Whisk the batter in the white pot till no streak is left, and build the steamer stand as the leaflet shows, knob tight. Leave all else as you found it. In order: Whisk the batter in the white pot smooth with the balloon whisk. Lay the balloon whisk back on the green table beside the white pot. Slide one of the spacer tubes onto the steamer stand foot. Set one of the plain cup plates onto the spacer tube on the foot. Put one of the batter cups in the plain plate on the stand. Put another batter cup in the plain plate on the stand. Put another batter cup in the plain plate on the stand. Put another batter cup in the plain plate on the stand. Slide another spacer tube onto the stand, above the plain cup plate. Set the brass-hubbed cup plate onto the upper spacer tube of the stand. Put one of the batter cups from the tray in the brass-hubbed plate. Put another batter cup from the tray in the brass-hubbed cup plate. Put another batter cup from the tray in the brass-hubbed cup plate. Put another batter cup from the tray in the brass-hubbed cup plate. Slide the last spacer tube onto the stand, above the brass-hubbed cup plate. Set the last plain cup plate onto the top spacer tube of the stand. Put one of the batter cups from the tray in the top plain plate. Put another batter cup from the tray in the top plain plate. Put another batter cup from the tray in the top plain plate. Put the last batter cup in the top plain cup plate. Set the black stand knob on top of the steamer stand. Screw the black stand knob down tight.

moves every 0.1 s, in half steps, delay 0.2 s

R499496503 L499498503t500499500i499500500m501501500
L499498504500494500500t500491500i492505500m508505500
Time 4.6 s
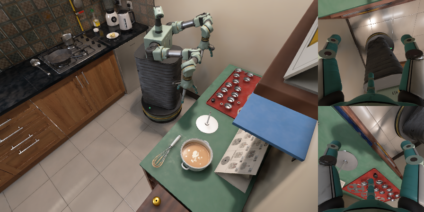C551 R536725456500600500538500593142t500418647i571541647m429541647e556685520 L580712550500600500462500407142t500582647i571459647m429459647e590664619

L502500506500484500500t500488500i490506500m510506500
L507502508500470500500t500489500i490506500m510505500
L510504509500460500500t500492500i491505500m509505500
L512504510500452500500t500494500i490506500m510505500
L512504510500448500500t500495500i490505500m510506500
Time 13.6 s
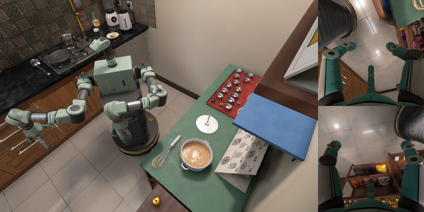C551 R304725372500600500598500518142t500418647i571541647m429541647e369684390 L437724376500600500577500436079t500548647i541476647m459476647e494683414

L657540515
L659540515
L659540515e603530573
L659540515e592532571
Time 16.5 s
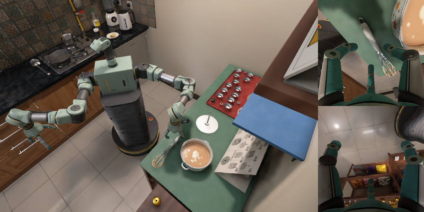C551 R305725372500600500598500518142t500418647i571541647m429541647e369685390 L511747382495600494577500436066t500539647i536479647m464479647e538699451

L502598506484500514500t500496500i496502500m504502500
L499584503t500492499i490506498m510506498
L499564503t500499500i499501500m501501500
L498536501498500501500
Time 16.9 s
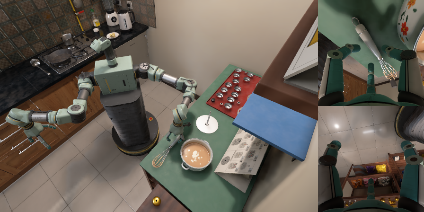C551 R305724372500600500598500518142t500418647i571541647m429541647e369685390 L511761382487598485576500436053t500534646i530483646m470483646e542709458

L499518503
hold
Lt500496500i496502500m503502500
Lt500489500i490506500m510506500
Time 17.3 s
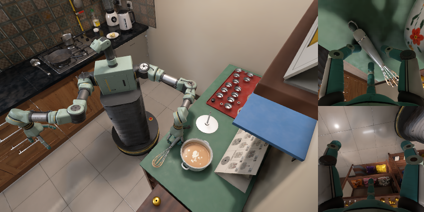C551 R305724372500600500598500518142t500418647i571541647m429541647e369685390 L511766382486598484576500436054t500535646i531483646m470483646e542712459

Lt500489500i490506500m510506500
Lt500488500i490506500m510506500
Lt500498499i496502499m504502499
Lt500491496i488507494m512506494
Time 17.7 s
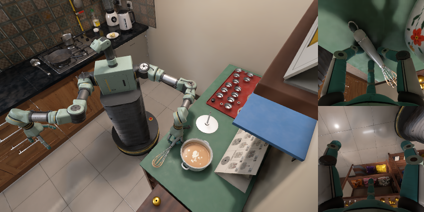C551 R305724372500600500598500518142t500418647i571541647m429541647e369685390 L511766382486598484576500436032t500524647i521488647m479488647e542712459

Lt500483491i478513486m520512487
Lt500478488i475516483m523514484
Lt500478488i485514489m515513489
Lt500475487i493514494m509514492
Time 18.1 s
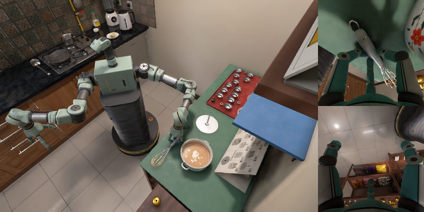C551 R305724372500600500598500518142t500418647i571541647m429541647e369685390 L511766382486598484576500436014t500522645i506490640m493491641e542712459

Li495515495m508516493
Lt500476488i495516495
Lt500477489i495517494m507517492
hold
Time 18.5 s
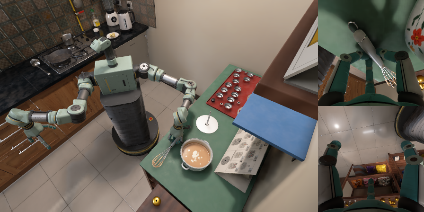C551 R305724372500600500598500518142t500418647i571541647m429541647e369685390 L511766382486598484576500436013t500521645i506490641m494490642e542712459

Lt500478489i497517494m504517492
L498494501t500479490i500516496m502516494
L498482501i502515497m501516495
L498464501t500479490i503515497m500516495
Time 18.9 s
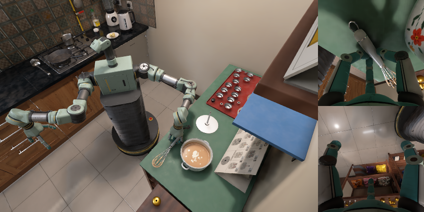C551 R305724372500600500598500518142t500418647i571541647m429541647e369685390 L511766382486598484576500436013t500522646i506491642m494491642e542712459

L503442503497506497500t500480490i504515497m499516496
L509424507492514496500i505515498m498516496
L517416511486526492500i505514498m497515496
L524414513479534490500
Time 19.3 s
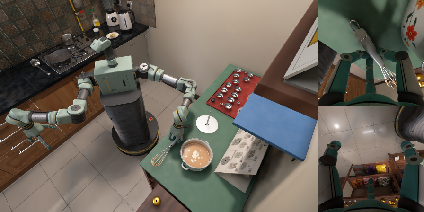C551 R305724372500600500598500518142t500418647i571541647m429541647e369685390 L512760382487598483575499434013t500523646i507492642m493492642e542709459

L528418511476540487500m497515497
L530422506473542484500
L532426501472542482500t500479489m499516495
L532430495470540481500
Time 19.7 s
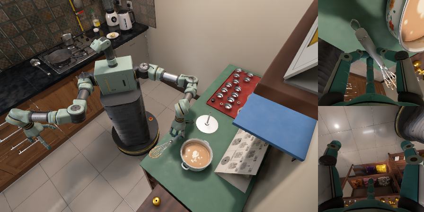C551 R305724372500600500598500518142t500418647i571541647m429541647e369685390 L516748383488596475561487422014t500523646i508492643m492492643e545704464

L533434490469540479500
L533438486468538477500
L534440481468538476500t500477488i503514497m500516495
L533440479467536474500
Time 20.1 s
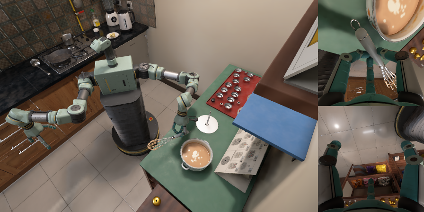C551 R305724372500600500598500518142t500418647i571541647m429541647e369685390 L521738381491592462542469415014t500523646i508492643m492492643e547701469

L532440476467536474500
L531440474468534471500
L531442474468534471500
L531442474470532470500
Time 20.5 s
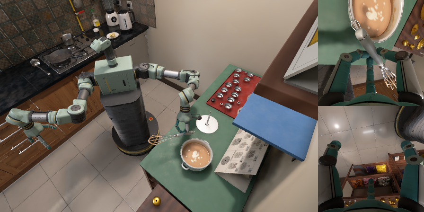C551 R305724372500600500598500518142t500418647i571541647m429541647e369685390 L526730377495586449521451415014t500523646i508492643m492492643e548699473

L529442475469532469500
L526442473469532469500
L525442474469530467500
L525444474469530467500t500476487i503515497
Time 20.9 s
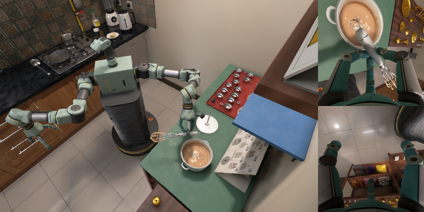C551 R305724372500600500598500518142t500418647i571541647m429541647e369685390 L531721373498577437498437423014t500523646i508492643m492492643e549698475

L523444475470530464500
L523444475470528464500
L521444475472528463500
L519446476471526462500
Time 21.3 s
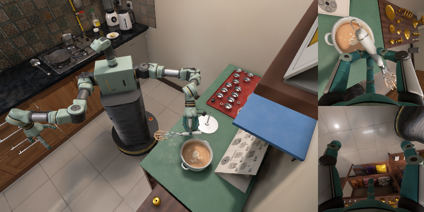C551 R305724372500600500598500518142t500418647i571541647m429541647e369685390 L535713368500567426475428435014t500523646i508492643m492492643e549698477

L517448477473526461500
L516448479472526459500m500517494
L516448479472524459500
L514450480474524458500
